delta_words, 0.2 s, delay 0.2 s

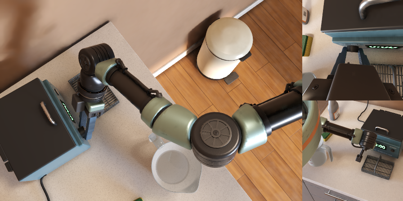R -181 762 105, -26 81 -52, -50 35 79, 30. Camera 824, 0 97 24, 100 0 0

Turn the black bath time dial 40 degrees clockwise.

R left 1 open 20
